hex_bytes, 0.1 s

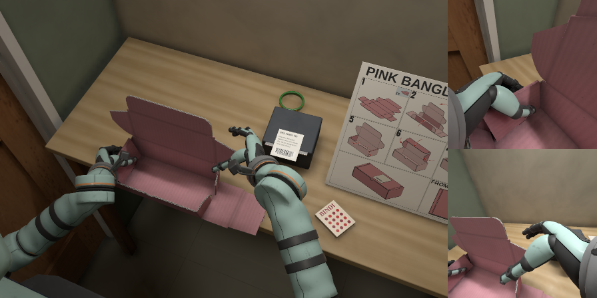R -36 805 534, -75 58 33, 38 -3 92, 81, tips 12 -10 103, 18 89 104, 3 89 105. L -280 933 608, 51 69 51, 76 -9 -64, 19, tips 14 -21 105, 18 -53 105, 3 -51 105. Base. Camera 1743, -4 83 55, 100 5 0

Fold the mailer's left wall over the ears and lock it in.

8037457A381078F815000800800800800800800800800800800800800800800800F42800800800800800800800800800800800800
